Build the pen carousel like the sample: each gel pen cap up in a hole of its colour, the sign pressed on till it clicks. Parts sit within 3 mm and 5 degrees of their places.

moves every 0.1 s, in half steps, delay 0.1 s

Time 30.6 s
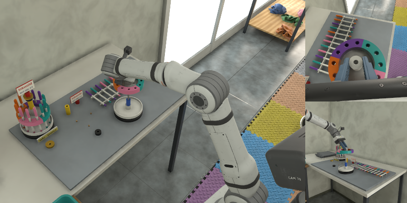C544 R489709491521577561594501466028e548637401

R500588500
R500580500
R501560498
R501538498
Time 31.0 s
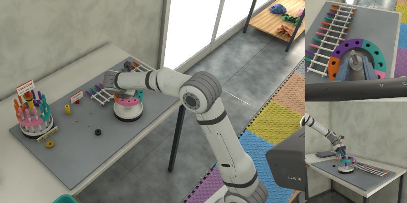C544 R489727491521577561594501467028e544640404

R500516500
hold
hold
R501500498500500500512
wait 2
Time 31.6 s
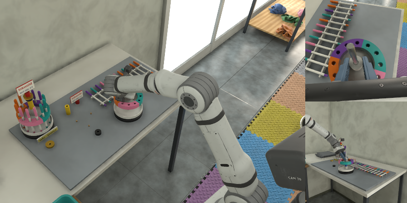C544 R489730491521577561594501467028e543642405

hold
hold
R500498500
hold
hold
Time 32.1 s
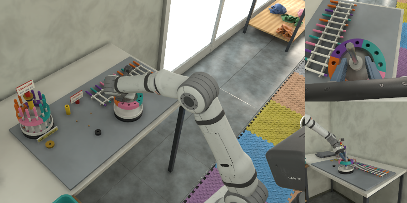C544 R489730491521577561594501467040e543642405

hold
R494486481
R487470462
R485450458
R490438472
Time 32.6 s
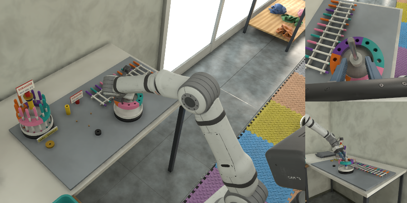C544 R487726486521577561594501467040e544639401

R495418487
R499404494
R501406498
R500422500
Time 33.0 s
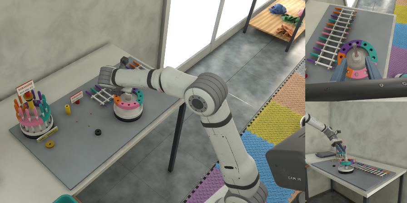C544 R486711483521577561594501467040e547636398

R500448500
R500474500
hold
hold
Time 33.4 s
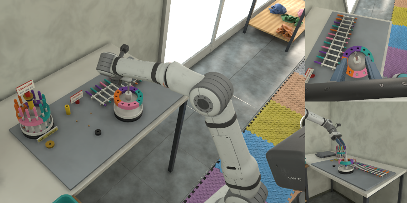C544 R486699483521577561594501467040e550634396

hold
B502500499
B507500496
R499500502 B514500492
B522500486
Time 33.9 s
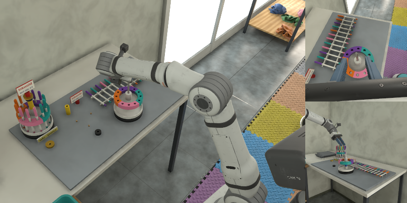C544 R485699484521576561594501467040e549634397

B529499479
R501502503 B535499474
B540498470
B545497468
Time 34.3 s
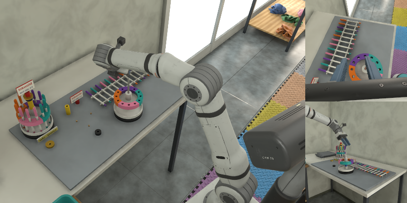C544 R482699497523576560593501464040e543634408

B549497466
B551496466
B551496467
B550495469
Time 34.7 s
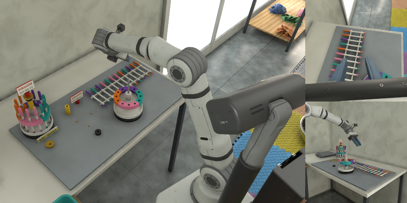C544 R482699525528577558589501455040e533634433

B548494473
B545494479
B541493486
R499498497 B536493493
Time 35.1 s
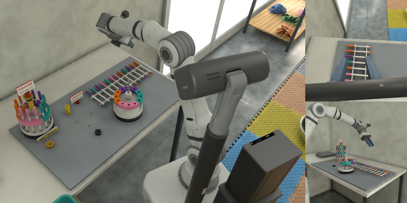C544 R486700548534577555585501447040e529634449

B530492497
B524492501
B517491506
hold
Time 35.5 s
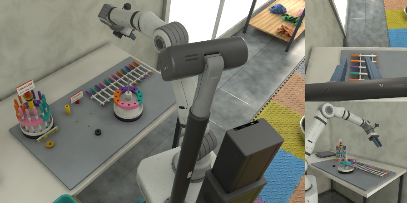C544 R487700564536577553582501443040e525634463

hold
hold
hold
R486508485494492500496 B500500500
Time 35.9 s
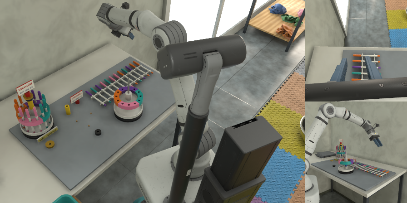C544 R485699563536577554583501444040e524634463

R470514464487486502500
R452522438480480502500
R438534429476476502500
R433538421476474502500
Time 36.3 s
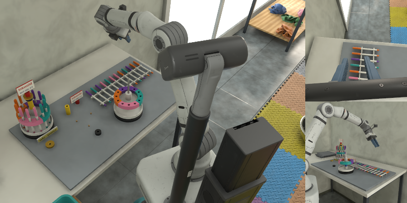C544 R478703554530582549588496453036e523633459

R434532417478474503500
R433534419478474503500
R431536418476474502500
R432536416478474503500
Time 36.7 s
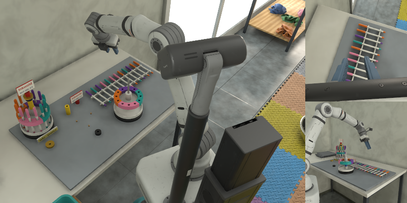C544 R464710538520589540596491472036e520633455

R431536418480476503500
R431534418480476503500
R432534416478474503500
R432534416480474503500
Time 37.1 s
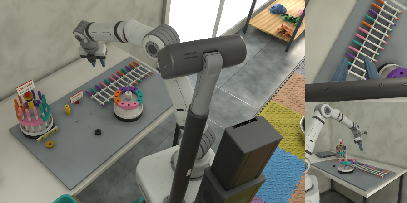C544 R451717522513594531599490488036e517634453

R433534419480474503500
R433534419480474503500
R434534417479474505500
R432532416479474505500
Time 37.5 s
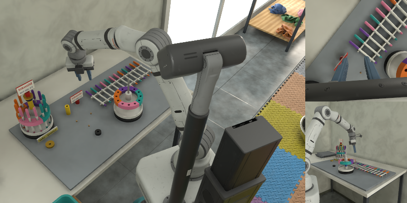C544 R437724505507598519599491509036e511636451

R434532417479474505500
R443528429481474506500
R456522444483478505500
R473512467490486503500
